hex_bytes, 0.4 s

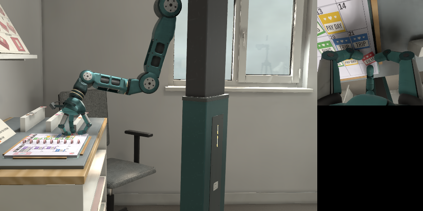R -348 326 1587, -1 100 3, 59 -2 81, 31, tips 0 -27 135, 17 10 133, -21 12 135. Base. Camera 1205, 0 12 99, 100 -2 0

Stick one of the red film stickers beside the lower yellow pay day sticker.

8078087DF800800800E6E8008107FA80080080080C7FC7FD800800800
